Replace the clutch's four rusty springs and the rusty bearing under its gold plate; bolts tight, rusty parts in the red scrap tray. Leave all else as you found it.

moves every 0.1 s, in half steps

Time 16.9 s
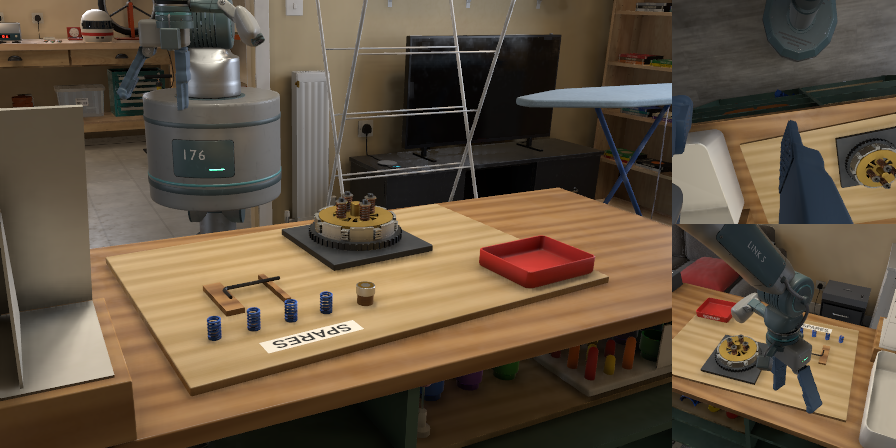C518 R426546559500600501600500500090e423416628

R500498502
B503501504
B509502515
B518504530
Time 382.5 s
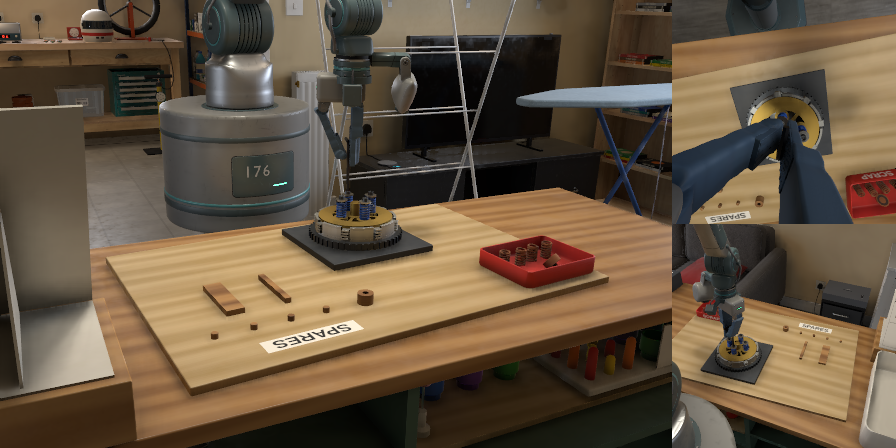C518 R505567539499600502600501492003e475424583

R508500495498610498500
R507500494498610499500
R505500493497608499500
R501500492497608500500
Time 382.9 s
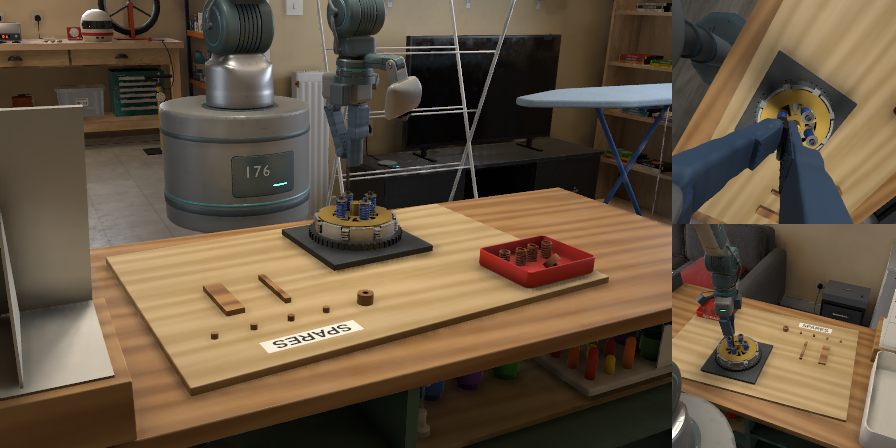C518 R507567538500600502563501422003e476424582

R499500492498608499500
R498500490498608499500
R496500491498608499500
R495500492498608500500
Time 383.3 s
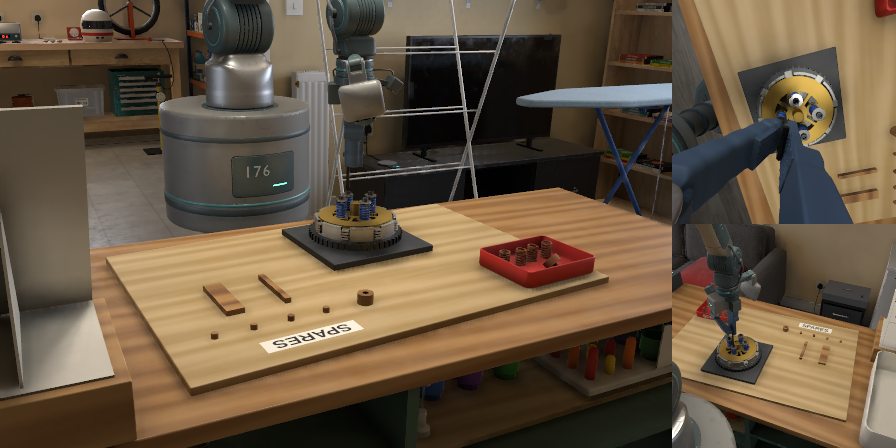C518 R507567536501600501487501401003e476424582

R493498493498606500500
R494498496498588501500
R495498499498562501500
R497492500498524501500
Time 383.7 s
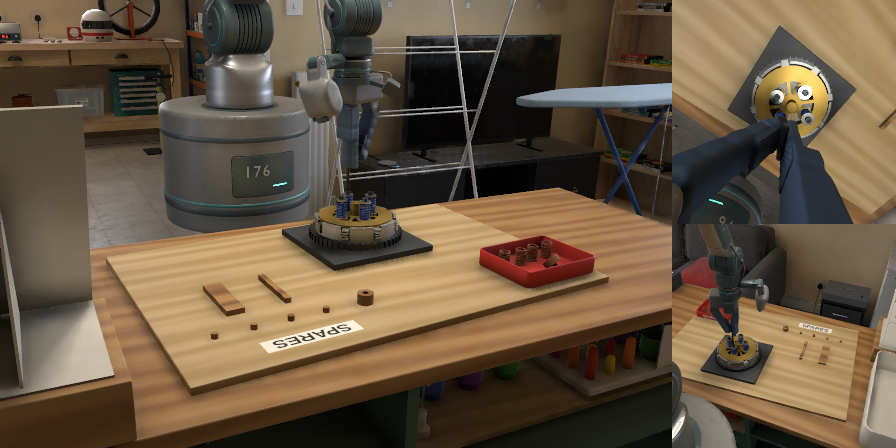C518 R506567535501600500430501429003e475424582

R499486501499488501500
R501484504499446501500
R503492506500412500500
R503498508500396500500
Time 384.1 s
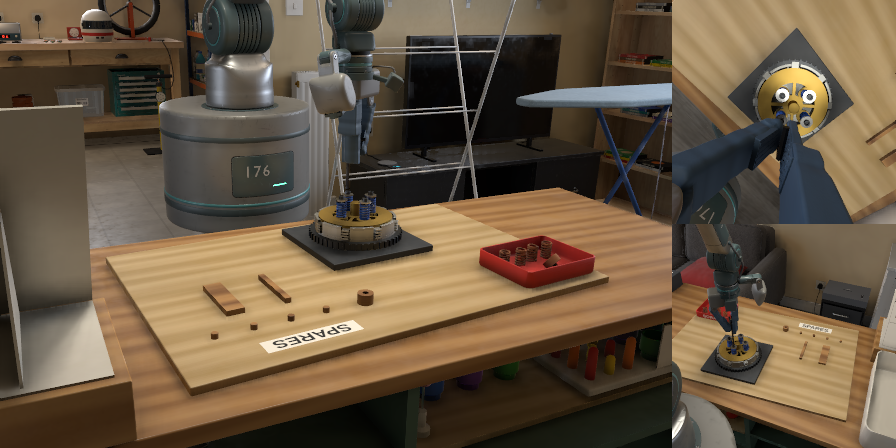C518 R506565535501600500459500409003e475423583

R502500510500392500500
R500498510500390500500
R498498510500390500500
R496498511500390500500
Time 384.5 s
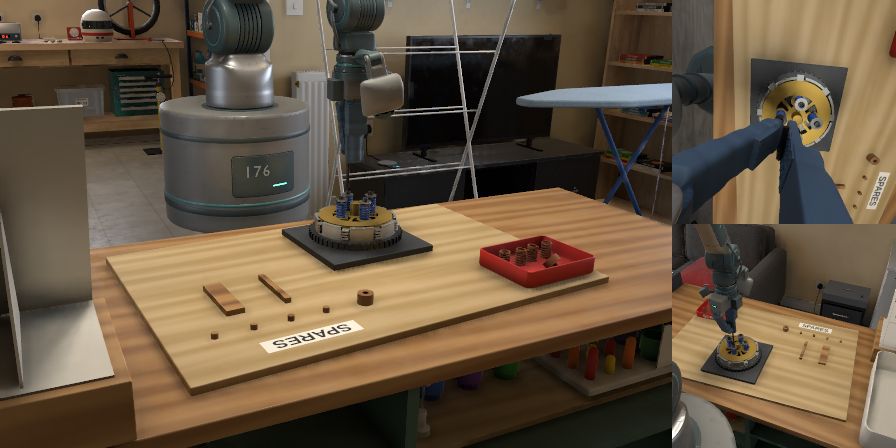C518 R507565537501600500540500408003e475423584

R495498511500388500500
R494496508500388500500
R491496505501388501500
R490498503501390502500
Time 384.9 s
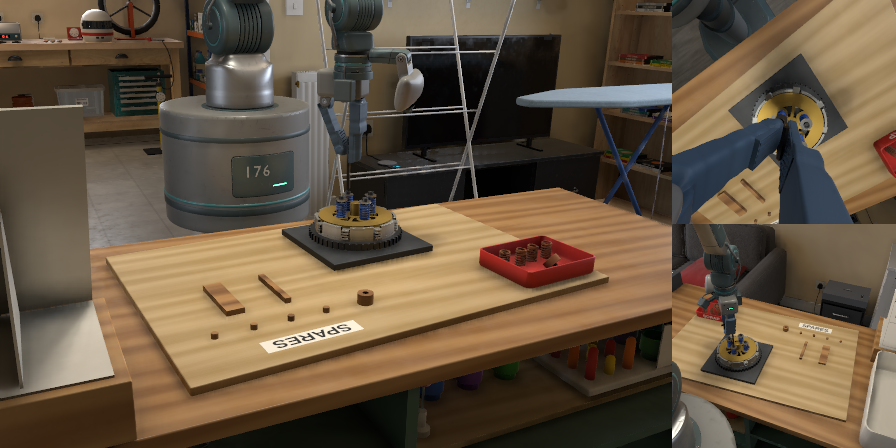C518 R506565539500600501595500469003e474423584

R490498503500390500500
R490498503500390500500
R490498501500390500500
R490498497499388502500
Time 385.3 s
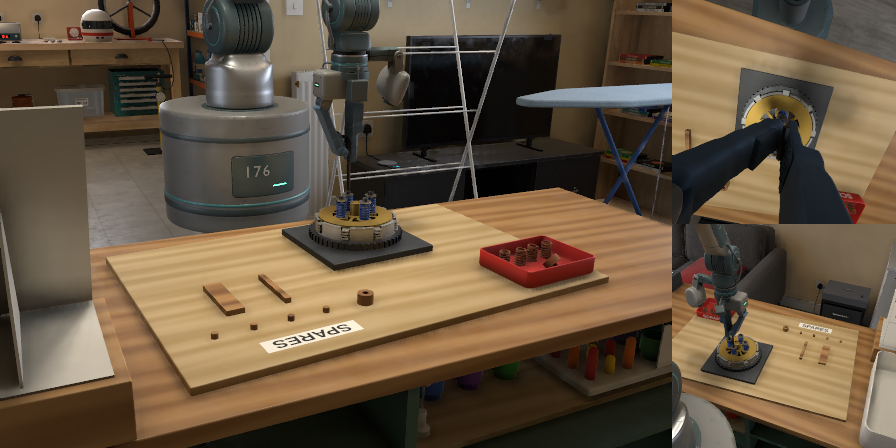C518 R504565539500600501587500550003e474422584

R491498495499386502500
R493498496501388501500
R494498495501390502500
R495498493500390500500
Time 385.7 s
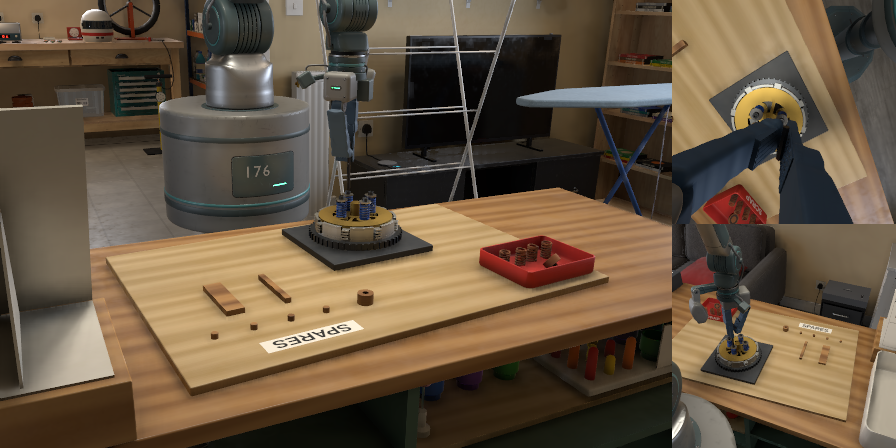C518 R502565537499600501520500598003e473423584

R498498492500388500500
R500496492498388500500
R502496492498390502500
R503498495499388502500
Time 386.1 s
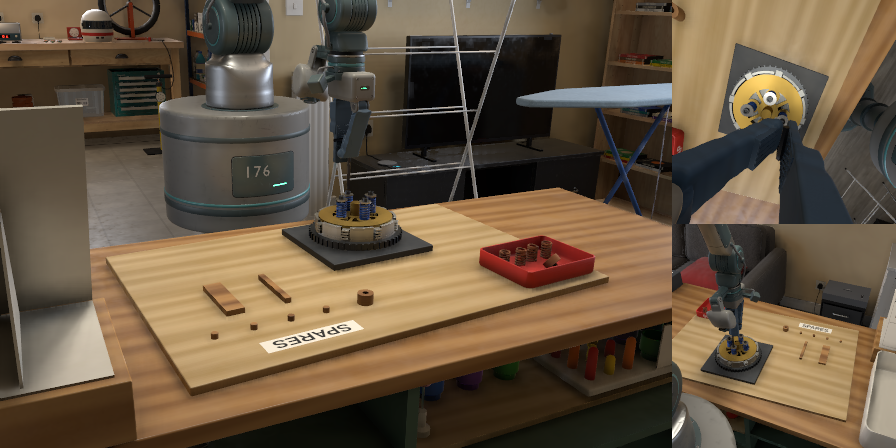C518 R502565535499600499440500580003e473423583

R505498496500390500500
R505498496500410500500
R503498498500436500500
R501498502500466500500
